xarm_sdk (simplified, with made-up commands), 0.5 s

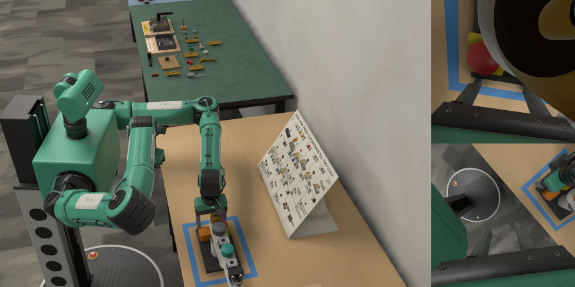R 307 -97 244, 0 1 -100, 96 -30 0, 46. L 512 -77 15, 0 1 -100, -96 -26 0, 80. Base. Camera 607 -1343 1325, -5 80 -60, 100 5 -1
right.set_servo_cartesian([307.0, -96.9, 244.0, -179.9, -0.3, 72.8])
right.set_gripper_position(352)
left.set_servo_cartesian([511.6, -76.9, 15.3, -180.0, 0.5, -74.7])
left.set_gripper_position(622)
base.move(0.0, 0.0, 0.0)

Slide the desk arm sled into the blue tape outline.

right.set_servo_cartesian([307.0, -97.7, 243.9, -179.9, -0.3, 72.8])
left.set_servo_cartesian([501.9, -44.0, 51.0, -179.9, 0.1, -74.7])
left.set_gripper_position(848)
base.move(0.0, 0.1, 0.0)
